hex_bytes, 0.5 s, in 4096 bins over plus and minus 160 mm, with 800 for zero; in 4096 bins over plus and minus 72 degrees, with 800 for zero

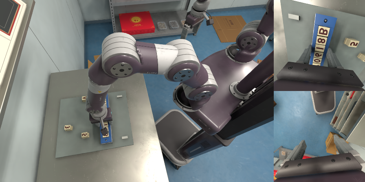R 302 577 708, 0 100 0, -76 0 -64, 94. L -152 756 255, 0 100 0, -99 0 -16, 51. Base. Camera 806, 1 86 51, 100 -1 0

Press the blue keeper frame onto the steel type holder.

8048007FF8008008000008007FC8377F97FF803908800800800
